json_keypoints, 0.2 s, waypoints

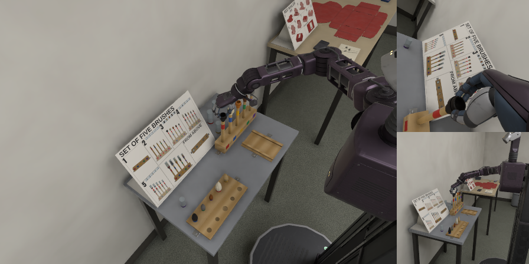R 554 -166 237, 9 -1 -100, 76 64 6, 21, tips 12 22 104, 20 55 105, 5 57 105, -9 36 47, -19 35 43. Base. Camera 182 496 1058, 39 -50 -77, -84 -54 -7
{"arm": {"points": [542.5, -164.0, 356.2, 537.7, -179.0, 235.4, 569.4, -152.2, 238.0], "thumb": [11.7, 21.8, 104.2], "index": [20.4, 54.9, 105.1], "middle": [4.9, 56.8, 105.3], "ring": [-8.9, 35.7, 46.7], "little": [-18.5, 35.5, 43.0]}, "base": [0.0, 0.0, 0.000]}

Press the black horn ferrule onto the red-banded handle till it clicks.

{"arm": {"points": [542.7, -163.8, 347.6, 543.7, -173.9, 227.3, 563.9, -156.9, 229.0], "thumb": [13.8, 45.7, 96.2], "index": [18.2, 44.8, 101.9], "middle": [4.8, 42.8, 99.4], "ring": [-9.1, 35.8, 46.4], "little": [-18.2, 35.5, 43.1]}, "base": [0.1, 0.0, 0.000]}
